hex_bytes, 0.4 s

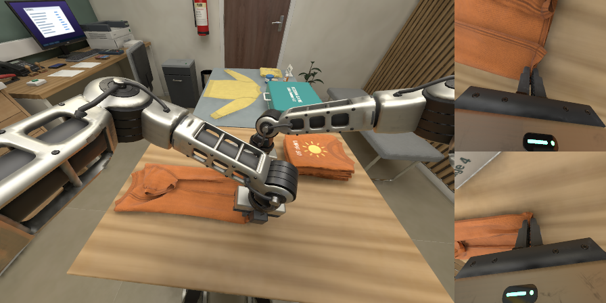R 71 433 303, -19 98 -10, 98 18 -10, 4. L 58 434 178, -16 98 14, 98 17 -8, 5. Base. Head 0 46. Camera 451, 0 72 70, 100 0 0

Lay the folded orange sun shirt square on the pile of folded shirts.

7DB85F6B57267F67FFFFF82A8646AF7217F67E9FFA800800800800800
